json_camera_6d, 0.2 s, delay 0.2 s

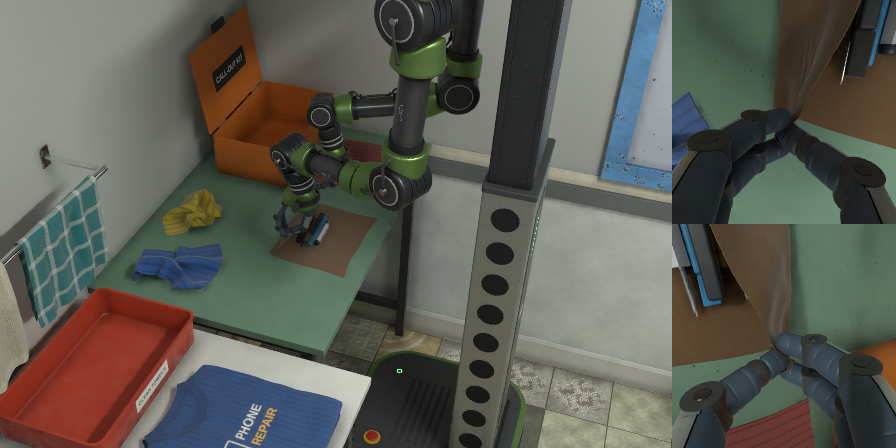R -53 -103 2319, -35 66 66, -87 -49 3, 0, tips 0 -5 146, 12 3 146, -12 3 147. L -124 15 2162, -36 66 66, 87 49 -3, 0, tips 0 3 146, 12 -4 147, -12 -2 146. Base. Camera 1401, 1 -80 -60
{"right": {"position": [-0.053, -0.103, 2.319], "rotation": [-0.342, 0.566, -0.750, -0.870, -0.492, 0.027], "gripper": 0.000, "thumb": [0.000, -0.005, 0.146], "index": [0.012, 0.003, 0.146], "middle": [-0.012, 0.003, 0.147]}, "left": {"position": [-0.124, 0.015, 2.162], "rotation": [0.343, -0.564, 0.751, 0.869, 0.494, -0.026], "gripper": 0.000, "thumb": [0.000, 0.003, 0.146], "index": [0.012, -0.004, 0.147], "middle": [-0.012, -0.002, 0.146]}, "base": [0.000, 0.000, 0.000]}

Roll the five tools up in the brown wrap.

{"right": {"position": [-0.032, -0.087, 2.322], "rotation": [-0.343, 0.563, -0.752, -0.812, -0.581, -0.065], "gripper": 0.000, "thumb": [0.000, 0.022, 0.128], "index": [0.012, -0.017, 0.135], "middle": [-0.012, -0.020, 0.134]}, "left": {"position": [-0.104, 0.031, 2.165], "rotation": [0.342, -0.569, 0.748, 0.812, 0.579, 0.069], "gripper": 0.000, "thumb": [0.000, -0.023, 0.128], "index": [0.012, 0.019, 0.134], "middle": [-0.012, 0.018, 0.135]}, "base": [0.000, 0.000, 0.000]}
